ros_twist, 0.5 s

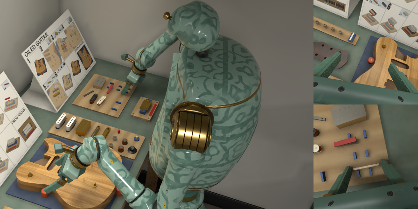R 307 -523 15, 37 -7 -93, -18 -98 0, 68. L 446 181 156, 65 0 -76, 0 -100 -1, 110. Base. Camera 125 1158 1341, 1 -77 -64, -99 -11 11

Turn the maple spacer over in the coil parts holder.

right_twist: {linear: {x: -0.001, y: -0.002, z: -0.002}, angular: {x: 0.01, y: -0.02, z: 0.00}}
right_gripper: {position: 0.017}
left_twist: {linear: {x: 0.000, y: 0.000, z: 0.000}, angular: {x: 0.00, y: 0.00, z: 0.00}}
left_gripper: {position: 0.110}
cmd_vel: {linear: {x: 0.000, y: 0.000}, angular: {z: 0.000}}
